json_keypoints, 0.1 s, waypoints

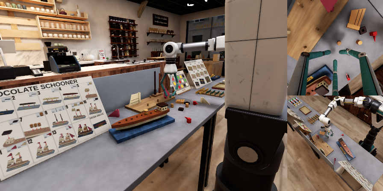R 487 -419 99, -1 1 -100, -99 -16 1, 34, tips 0 -24 199, 20 11 199, -21 12 199. Base. Camera -15 354 386, 66 -69 -30, -73 -68 -3
{"arm": {"points": [488.4, -420.0, 218.9, 513.7, -414.9, 98.6, 460.3, -423.7, 99.2], "thumb": [0.0, -23.6, 199.0], "index": [20.0, 11.2, 199.2], "middle": [-20.5, 12.1, 199.0]}, "base": [0.0, 0.0, 0.000]}

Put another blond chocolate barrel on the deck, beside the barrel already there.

{"arm": {"points": [493.7, -453.6, 194.8, 519.8, -451.4, 74.6, 466.1, -456.4, 74.9], "index": [20.1, 11.0, 199.2], "middle": [-20.6, 12.2, 198.9]}, "base": [0.3, -0.9, 0.000]}
